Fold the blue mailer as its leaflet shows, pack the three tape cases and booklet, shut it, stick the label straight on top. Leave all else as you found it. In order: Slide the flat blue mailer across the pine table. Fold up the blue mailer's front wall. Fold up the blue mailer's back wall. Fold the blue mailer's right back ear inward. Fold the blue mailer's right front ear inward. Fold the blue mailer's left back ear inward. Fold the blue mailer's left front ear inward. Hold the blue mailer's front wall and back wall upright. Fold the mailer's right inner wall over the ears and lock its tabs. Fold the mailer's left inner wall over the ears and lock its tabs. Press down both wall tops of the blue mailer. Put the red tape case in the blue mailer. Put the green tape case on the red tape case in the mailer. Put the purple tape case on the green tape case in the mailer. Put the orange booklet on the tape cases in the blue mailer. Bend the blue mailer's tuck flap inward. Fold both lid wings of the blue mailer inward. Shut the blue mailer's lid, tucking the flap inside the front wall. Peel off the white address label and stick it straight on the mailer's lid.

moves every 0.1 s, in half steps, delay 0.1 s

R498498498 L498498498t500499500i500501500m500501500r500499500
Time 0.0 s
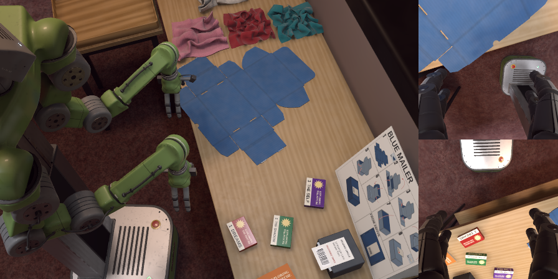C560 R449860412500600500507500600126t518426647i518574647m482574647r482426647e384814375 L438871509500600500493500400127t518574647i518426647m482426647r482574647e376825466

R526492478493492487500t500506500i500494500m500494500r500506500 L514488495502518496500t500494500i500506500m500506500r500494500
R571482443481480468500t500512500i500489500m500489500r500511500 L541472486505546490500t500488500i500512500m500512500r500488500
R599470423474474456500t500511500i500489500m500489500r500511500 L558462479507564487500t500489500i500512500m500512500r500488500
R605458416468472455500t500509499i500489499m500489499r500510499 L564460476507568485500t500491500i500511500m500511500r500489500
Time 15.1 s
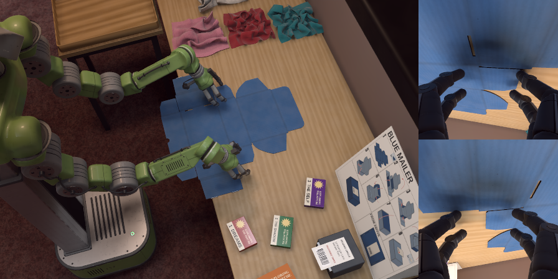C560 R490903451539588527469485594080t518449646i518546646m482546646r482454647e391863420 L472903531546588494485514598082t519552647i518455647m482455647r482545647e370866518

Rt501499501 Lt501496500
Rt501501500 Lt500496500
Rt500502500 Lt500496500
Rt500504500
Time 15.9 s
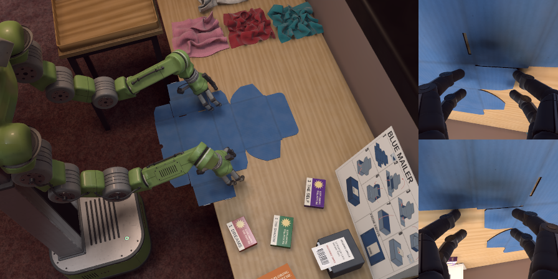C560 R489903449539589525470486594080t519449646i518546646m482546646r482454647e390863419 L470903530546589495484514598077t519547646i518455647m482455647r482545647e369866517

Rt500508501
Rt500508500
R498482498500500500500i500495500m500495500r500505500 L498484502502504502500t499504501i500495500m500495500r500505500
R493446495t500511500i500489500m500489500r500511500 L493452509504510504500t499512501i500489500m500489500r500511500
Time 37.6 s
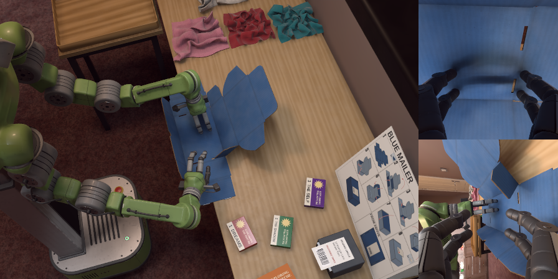C560 R459882444514531594508594468056t519465647i518536646m482536647r482464646e375853403 L458906508510599502476501597101t519558647i518442646m482442647r482558647e376857506

R418528435512490505500
R417534449510492503500
R424548481506494503500 Lt500499500
R437556516504494502500
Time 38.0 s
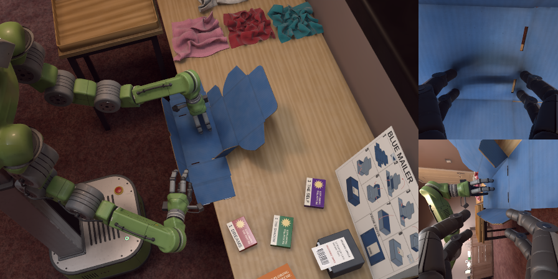C560 R440890432508524597505597476056t519465647i518536646m482536647r482464646e366854401 L458906508510599502475501597101t518558647i518442646m482442647r482558647e376857506

R460546542502496500500
R482528550
R509510537500502500500
R532498521500506498500
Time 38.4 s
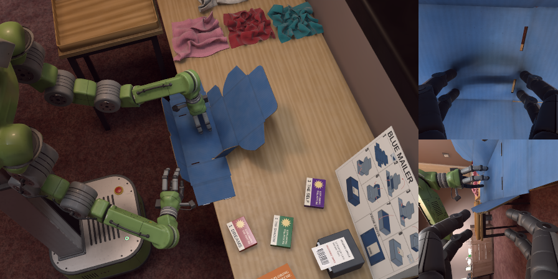C560 R435897440507523597506597477056t519465647i518536646m482536647r482464646e362857404 L458906508510599502475501597101t518558646i518442646m482442647r482558647e376857506

R545492510500508498500
R549490508500508498500 Lt501499500
R547486510500506498500
R543482514500506498500i500499500
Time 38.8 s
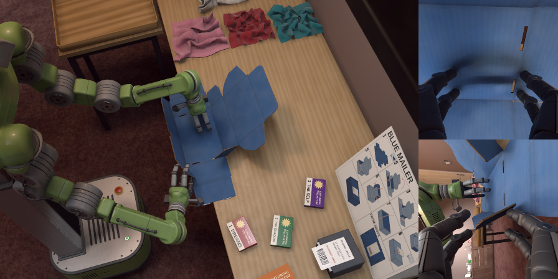C560 R446895443512523597506597477056t519465647i518537646m482536647r482464646e368857403 L459906508510599502475501597101t519558646i518442646m482442647r482558647e376857506

R542478518500506498500
R536476525
R531476531
R523480536500498500500
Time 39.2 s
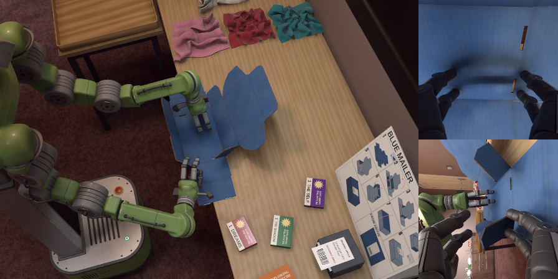C560 R455891448514523596506597476056t519465647i518536646m482537647r482464646e373856404 L459906508510599502475501597101t519558646i518442646m482442647r482558647e376857506

R518484543500494502500 Li500499501
R510488549500490502500 Lt500499501
R501492550496488502500
R490498549494486503500m500498500
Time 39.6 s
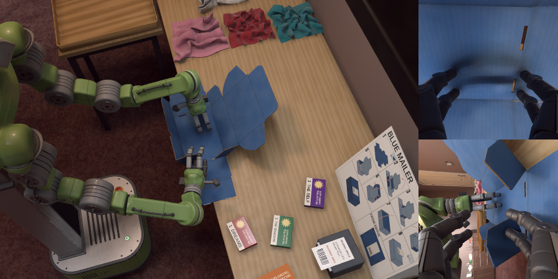C560 R457888458506524597506597476055t519465647i518536646m482537647r482464646e378855406 L459906508510599502475501597101t519558647i518442647m482442647r482558647e376857506

R484504550492484503500
R480506548490482503500 Lt499500500i500499500
R476510544488482503500
R475512538488482503500m500499500
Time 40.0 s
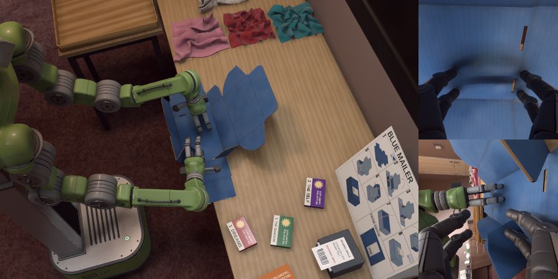C560 R454889467495529595507595471055t519465647i518536646m482536647r482464646e381854409 L459906508510599502475501597101t519558647i518442647m482442647r482558647e376857506

R482510522492488501500
hold
Li500499500
Rm500501500
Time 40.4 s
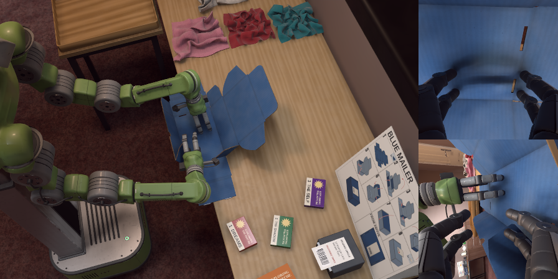C560 R451891471488534593508594467055t519465647i518536646m482535646r482464646e383853411 L458906508510599502475501597101t518558647i518442647m482442647r482558647e376857506

hold
R502498498t500497500i500502500m500504500r500498500 L492504505t500497500i500502500m500502500r500497500
R514492477t500494500i500505500m500508500r500495500 L482476526t500492500i500508500m500508500r500492500
R526482453496500500500m500508500 L472446549500496500500t501488500i500512500m500511500r500488500
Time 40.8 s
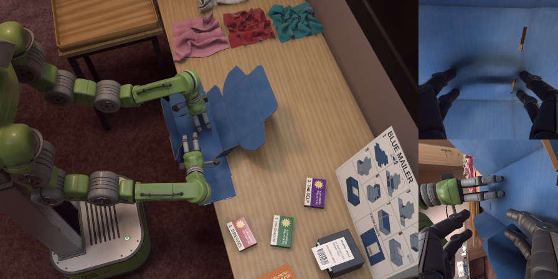C560 R451891470488534593508594467057t519463647i518537646m482536646r482464646e383853411 L458905508510600502475500597099t518556647i518442647m482443647r482557647e376857506

R526470451483504493500m500507500 L471436555491478495500i500512500m500511500r500488500
R517464464467508485500m500503500 L473448553483458491500t500494500i500512500m500512500r500488500
R510460477454510480500m500499500 L476464548477440490500t500497500i500512500m500512500r500489500
R507458487450510478500 L480478542471428491500t500496500i500505500m500505500r500495500
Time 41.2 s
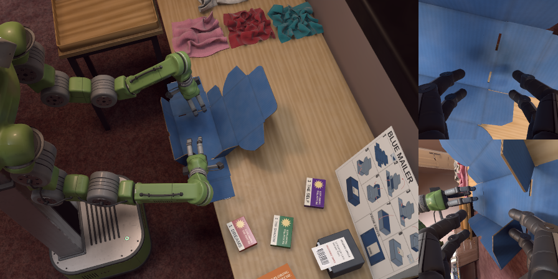C560 R457885461495550587513586451066t519459647i518541646m482543646r482460646e384849408 L453894519515599497454510588073t519545647i518457647m482457647r482542647e371856511

R507462493448510479500e478488520 L483486540465426493500t500494500i500505500m500505500r500495500
R508468501446508481500e490506525 L485488537463426493500t500492500i500503500e487498517
R509478515444506481500 L485488537462426497500t500491499i500517497m500517497r500484497e472504527
R510490527444504481500e508500541 L485488537458428500500t500499500i500502500m500501500r500499500e485500515
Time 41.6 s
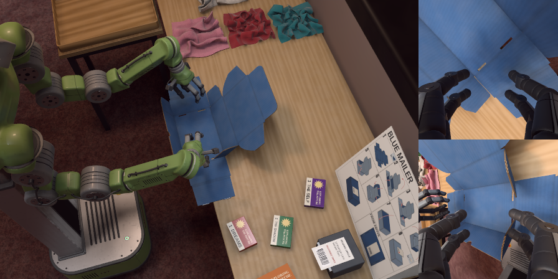C560 R459879459510579560520558421066t519459647i518541646m482542646r482460646e378846412 L450891527526595483416531545059t519538647i518463647m482463647r482536647e364856517

R510500539444502483500e513492551 L485488537456428502500t500499500
R508512547444500485500e517488559 L483490536454430504500i500493501m500493501
R508526549446500485500e518490561 L485488535453432508500e483496512
R506544548453500488500 L485488535451434510500
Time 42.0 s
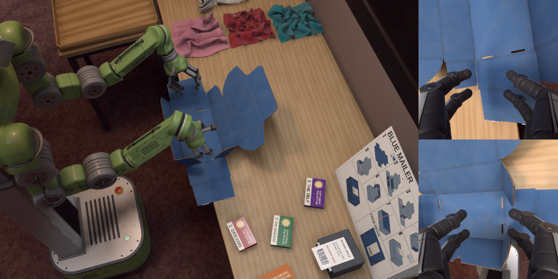C560 R462880467521595523523518404066t519459647i518541646m482542646r482459646e381845423 L447888535537587468407533484055t519536647i518465647m482465647r482535647e358855522

R502564544471500493500 L491490533449436515500
R500580540 L499494530447440515500
R497586530 L512498523445444511500
R496578522 L524504516440450505500
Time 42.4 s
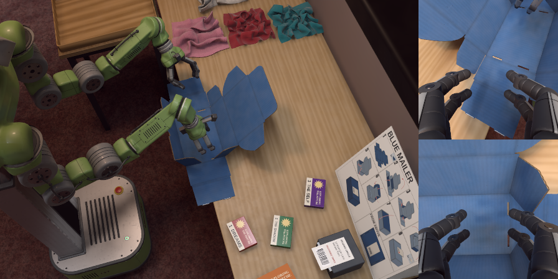C560 R463897477525597505523499403066t519459647i518541646m482542646r482459646e383848433 L448886543548574453428503431056t519536647i518464646m482464647r482536647e355854529

R495560512 L533510513438454504500
R496538504 L543514510436458504500
R498518498 L547516508432462506500
L547518508430466508500
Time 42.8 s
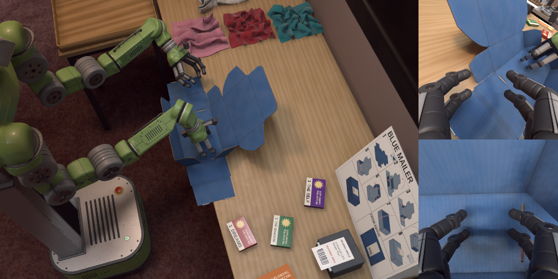C560 R463905479526597506523500403066t519459647i518541646m482542646r482460646e382851433 L455888545560554441451467419056t519536647i518464646m482464647r482536647e356854533

Rr500499501 L549520508431470510500
Rm500499501 L545516506435474510500
Rm500498501r500498501 L528508503458484506500
hold
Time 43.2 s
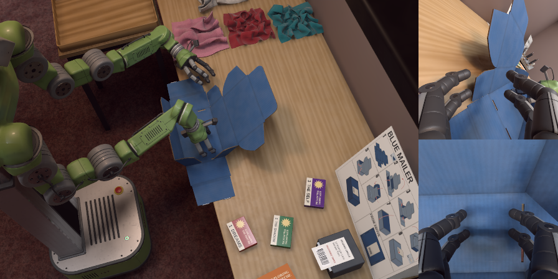C560 R463905479525597506524500403066t519459647i518541646m482542646r482460646e382851433 L466891547570526434471426439056t519536647i518464646m482464647r482536647e364852541

L500500496
L500500496502500500500
Rr500498501 L500500496
R498512498
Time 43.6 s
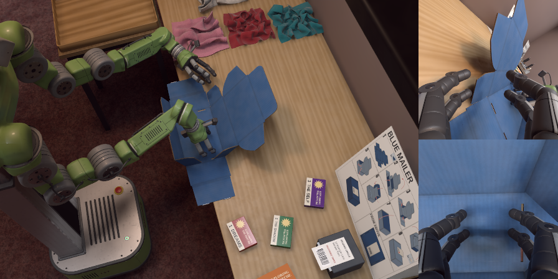C560 R463905479525597506524500403066t519459647i518541646m482541647r482460646e382851433 L466891546571526434471426439056t519536647i518464646m482464647r482536647e364853541

Rr500498501
L502498498
Rm500498500r500497501 L502500496
hold
hold
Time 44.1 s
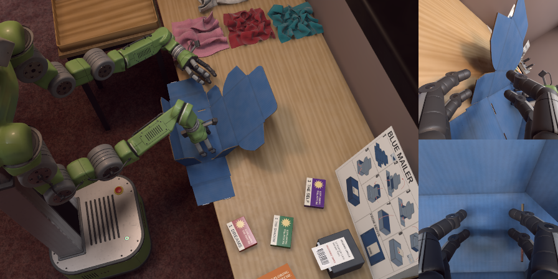C560 R463905479525597506524500403066t519459647i518541646m482542647r482460647e383851433 L466891546571526434471426439056t519536647i518464646m482464647r482536647e365853540

hold
Rm500497501 L514510481
L529522461
Rr500496501 L534528455
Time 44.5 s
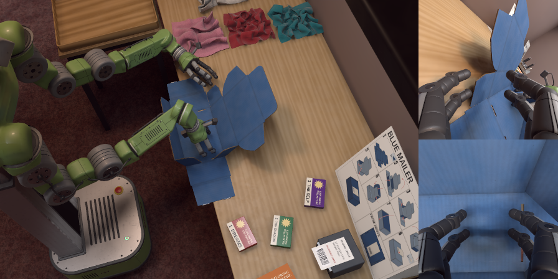C560 R463905479525597506524500403066t519459647i518541646m482541647r482460647e383851433 L468893543571526434471426439056t519536647i518464646m482464647r482536647e365853540

L528522457498500500500
L503506472492496503500
Rm500498500 L477488488486492503500
L461476493480490506500
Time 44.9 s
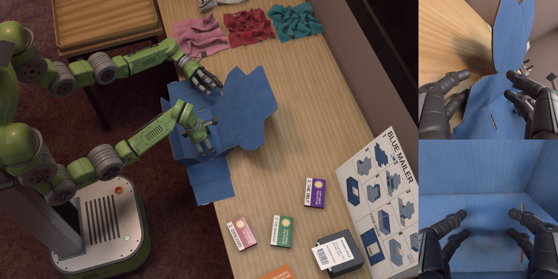C560 R463905479525597506524500403066t519459647i518541646m482541647r482459647e383851433 L471896536571525434473423442056t519536647i518464646m482464647r482536647e368854537

Rr500496500 L459470492479486508500
L464468481477480510500
L471466470475476514500
L480468460483478512500m500503500
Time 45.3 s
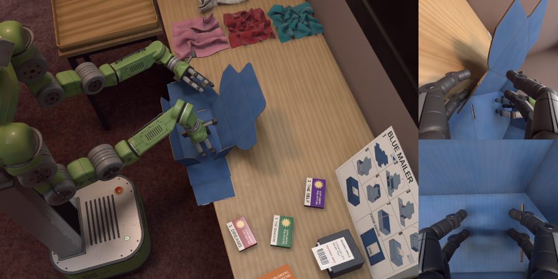C560 R463905479525597506524500403066t519459647i518541646m482541647r482459646e383851433 L464890534578520441486413452056t519536647i518464646m482461647r482536647e355859529

L490474451495480509500m500504500
L495484446501482510500
L495492448503486510500m500505499
L497504448505490510500
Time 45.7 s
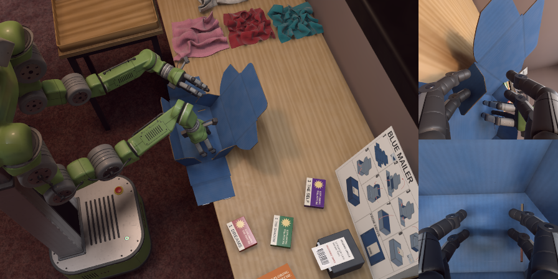C560 R463905479525597506524500403066t519459647i518541646m482541646r482459646e383851433 L461885523585526453502411454056t519536647i518464646m482463647r482536647e341859516

L499514448507494509500m500504499
L501520448509496509500m500503500
L503520449509496509500
Rr500496501 L510522453509498509500m500500501
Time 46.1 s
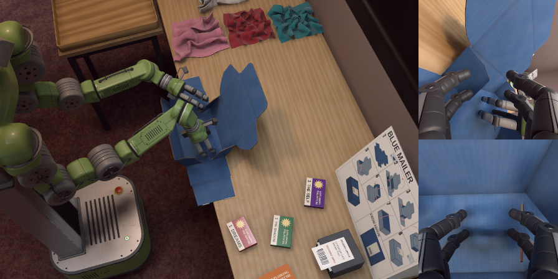C560 R463905479525597506524500403066t519459647i518541646m482541647r482459646e383851433 L462889512584535459511415449056t519536647i518464646m482467646r482536647e337859511

L518520458509498505500
L524522460508500503500m500499501
L525522464508500503500m500498500
L516514476506500501500
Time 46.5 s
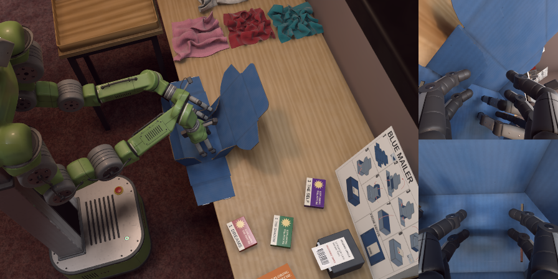C560 R463905479525597506524500403066t519459647i518541646m482541647r482459646e383851433 L466893504583540461513418444056t519536647i518464646m482466647r482536647e339858510

L502502496500502500500
L489486529490508503500m500499500
L479472560480516506500
Rr500497501 L467464575475524508500
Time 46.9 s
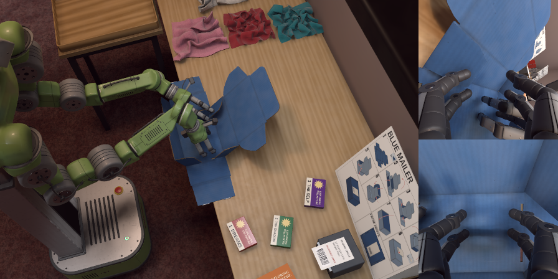C560 R463905478525596506524500403066t519459647i518541646m482540646r482458647e383851433 L465892506581540457513417446056t519536647i518464646m482465647r482536647e341858511

L455460582473528508500
Rm500500501 L441462582475532510500m500499500
Rr500498501 L429468579477536510500
L416478570481534508500
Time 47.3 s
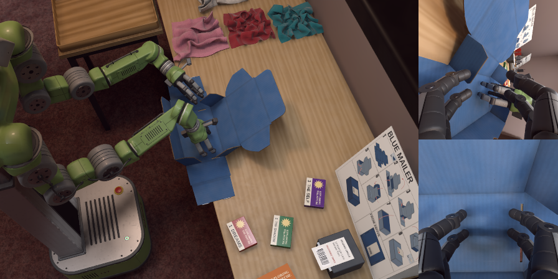C560 R463905479525596506524500403066t519459647i518541646m482540647r482458647e383851433 L454885522567535434509408461056t519536647i518464646m482464647r482536647e347854521

L405490557484526505500
Rr500498500 L393504542486518503500
L388516528488512501500
Rm500500499 L389526518488510501500
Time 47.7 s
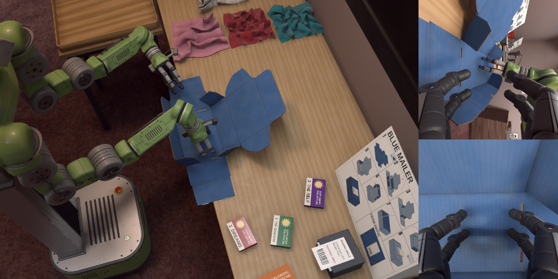C560 R463905479525597506524500403066t519459647i518541646m482541647r482459647e383851433 L433884534554528421507405470056t519536647i518464646m482464647r482536647e347851530

L396532507490508501500
L422544481492506501500
Rr500498501 L452554454
Rm500500501 L485546441
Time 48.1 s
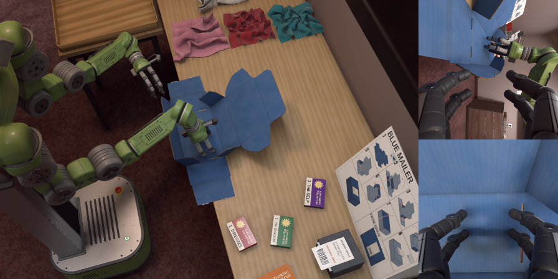C560 R463905479525596507524500403066t519459647i518541646m482541646r482459646e383851433 L414892533551523417506403476056t519536647i518464646m482464647r482536647e338852527

L509528445
L530508473500498500500e503514490
Rm500500501r500499501e500508500 L542496502500494498500e514512505
L550490516502492498500
